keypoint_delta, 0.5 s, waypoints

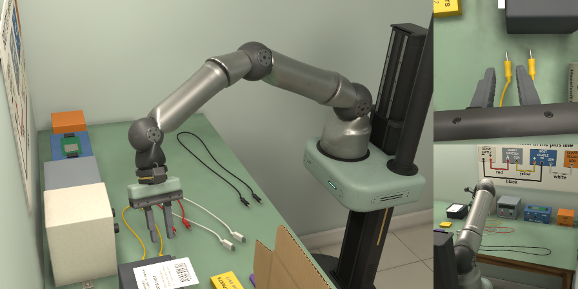R -93 674 815, 18 90 -40, -91 0 -41, 26. Base. Camera 743, 2 48 88, 100 -4 0

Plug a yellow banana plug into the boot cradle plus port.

R501535495499501499499501499
